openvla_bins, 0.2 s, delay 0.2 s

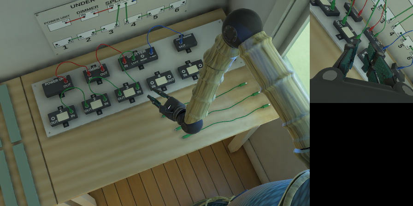R 4 -31 1584, -60 -47 64, 56 -83 -8, 24. Camera 1571, 0 -35 -94

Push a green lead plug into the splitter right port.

172 120 131 113 157 104 60
